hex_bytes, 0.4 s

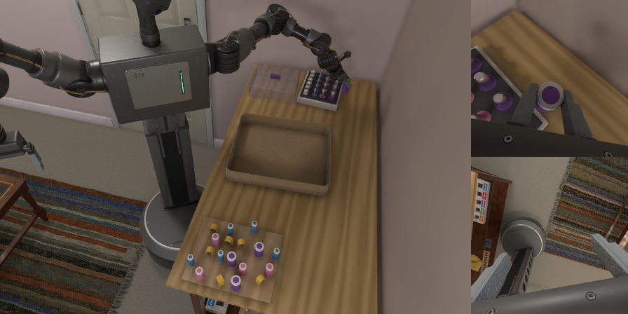R -589 722 578, 0 100 0, -96 0 -29, 110. L 559 1031 1395, 64 75 17, 26 0 -96, 32. Base. Camera 1194, 0 75 66, 100 -1 0

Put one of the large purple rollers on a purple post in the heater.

800800800800800800000958360940A017FA5D6C24800800800
